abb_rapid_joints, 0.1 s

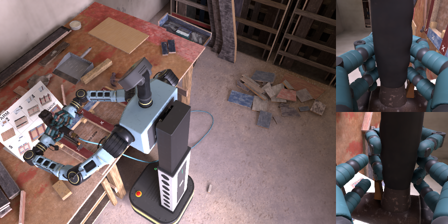R joints 45 -13 -33 49 89 -58 -79, 538 222 1028, 0 98 -19, 0 19 98, 57, tips 19 -36 131, 19 37 131, -19 38 131, -19 -38 131. L joints 31 36 -15 59 130 -95 -92, 521 228 1037, 4 -100 2, -1 -2 -100, 33, tips 19 25 130, 19 -24 130, -19 -22 130, -19 24 130. Torso joints 759. Base. Camera -473 649 2382, 31 -50 -81, -85 -52 -1
T_ROB_R: MoveAbsJ [45.5,-13.2,-32.8,48.9,89.3,-58.3,-78.8], vmax, fine, tool0;
T_ROB_R: g_MoveTo 57.4;
T_ROB_R: Set_thumb [18.9,-36.3,130.6];
T_ROB_R: Set_index [18.6,37.3,131.1];
T_ROB_R: Set_middle [-18.6,37.8,130.6];
T_ROB_R: Set_ring [-18.6,-37.9,130.8];
T_ROB_L: MoveAbsJ [31.0,36.3,-15.1,59.4,129.6,-94.8,-91.6], vmax, fine, tool0;
T_ROB_L: g_MoveTo 32.7;
T_ROB_L: Set_thumb [18.6,24.9,130.3];
T_ROB_L: Set_index [18.6,-24.0,130.2];
T_ROB_L: Set_middle [-18.6,-21.7,130.0];
T_ROB_L: Set_ring [-18.6,24.4,130.2];
Set_torso [759.0];
Set_base [0.0,0.0,0.0];

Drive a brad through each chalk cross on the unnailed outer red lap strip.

T_ROB_R: MoveAbsJ [44.8,-13.5,-32.5,47.5,89.7,-58.2,-81.1], vmax, fine, tool0;
T_ROB_R: g_MoveTo 57.3;
T_ROB_R: Set_thumb [19.0,-36.5,130.6];
T_ROB_R: Set_index [18.6,37.8,131.0];
T_ROB_R: Set_middle [-18.6,37.6,130.5];
T_ROB_L: MoveAbsJ [30.7,35.7,-15.2,58.1,129.2,-95.2,-93.5], vmax, fine, tool0;
T_ROB_L: g_MoveTo 17.6;
T_ROB_L: Set_thumb [18.5,-8.1,115.1];
T_ROB_L: Set_index [18.6,21.5,101.4];
T_ROB_L: Set_middle [-18.6,24.3,95.5];
T_ROB_L: Set_ring [-18.6,-23.8,98.1];
